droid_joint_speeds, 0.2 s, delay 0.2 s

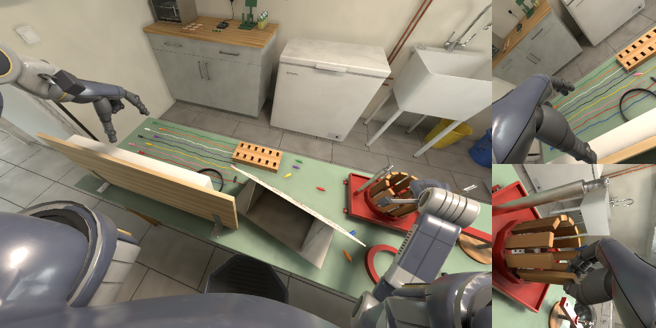R joints 83 20 -51 112 0 -74 -28, 402 -519 958, -6 -57 -82, 98 -17 5, 6, tips 16 37 124, 24 59 125, 7 58 125, -10 43 56, -22 42 51. L joints 88 84 -52 107 91 -92 6, 402 381 1172, 0 0 -100, -98 18 0, 96, tips 15 12 123, 23 -106 124, 6 -106 125, -10 -40 66, -21 -39 60. Torso joints 618. Base. Camera 104 12 1470, 58 9 -81, 15 -99 0

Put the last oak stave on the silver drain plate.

[-0.02, 0.13, 0.03, -0.11, 0.22, -0.07, -0.11, 1.00, 0.000, 0.000, 0.000, 0.000, 0.000, 0.000, 0.000, 0.000, 0.000, 0.000, 0.000, 0.000, 0.000, 0.000, 0.000, 0.00, 0.00, 0.00, 0.00, 0.00, 0.00, 0.00, 0.00, 0.000, 0.000, 0.000, 0.000, 0.000, 0.000, 0.000, 0.000, 0.000, 0.000, 0.000, 0.000, 0.000, 0.000, 0.000, 0.000, 0.000, 0.000, 0.00]
